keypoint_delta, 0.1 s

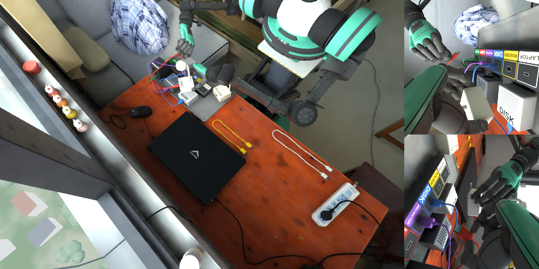R -134 739 747, -59 65 -48, 58 -8 -81, 5, tips 18 32 107, 18 60 108, 7 45 63, -10 43 56, -22 42 50. L -70 754 601, -66 74 -9, 19 5 -98, 55, tips 17 -13 124, 21 -83 125, 4 -83 125, -13 -79 121, -27 -78 109. Base. Camera 878, -3 91 41, 100 3 0

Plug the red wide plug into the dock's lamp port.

R506491479519524515510523521t500507496i501492496m500500500r500500499l500500500 L502496485497498515503500486t501443475i499534491m500520495r501508499l500500500 B500500500
